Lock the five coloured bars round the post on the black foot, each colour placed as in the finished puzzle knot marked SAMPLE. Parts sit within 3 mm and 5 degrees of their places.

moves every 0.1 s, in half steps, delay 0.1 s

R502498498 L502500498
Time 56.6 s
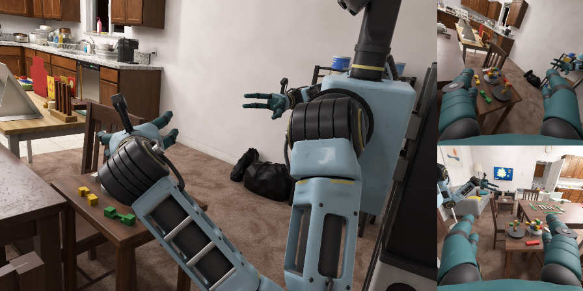C517 R544547525428507431431491572112t519434631i519566631m481566631r481434631e640507525 L468546400479507598591464522112t519566631i519434631m481434631r481566631e541586331

R500492498 L500494498
R500480498e500482500 L500480498e498482500
R500460498e500464500 L500460498e498464500
R502444498e500448498 L502444498e498448500
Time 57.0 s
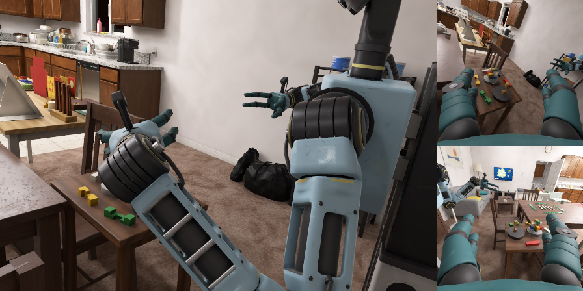C517 R544545525428507431431492572112t519434631i519566631m481566631r481434631e640507525 L468544400479507598591464522112t519566631i519434631m481434631r481566631e540585331

R502438498e500442498 L502438498e498444498
R502442498e500444498 L502442498e500444500
R502454498e498450502 L502454498e506448503
Le508466503
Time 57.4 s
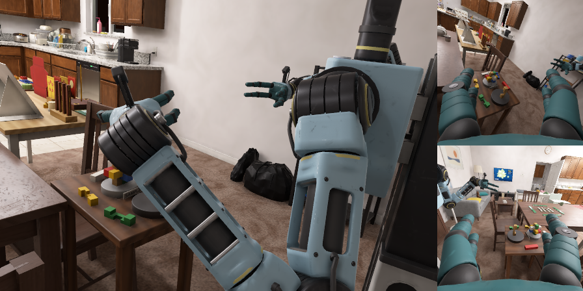C517 R544536525428507431431492572112t519434631i519566631m481566631r481434631e640498525 L469535400479507597591465522112t519566631i519434631m481434631r481566631e540577331

L500488498
hold
R500496498
hold
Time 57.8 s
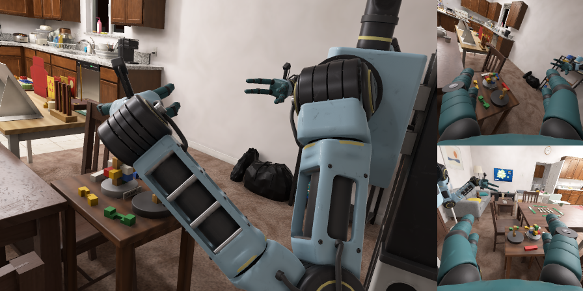C517 R544534525428507431431492572112t519434631i519566631m481566631r481434631e640494525 L468533401479507598591464522112t519566631i519434631m481434631r481566631e541573331

hold
hold
B500499503
B501495511
B503490521
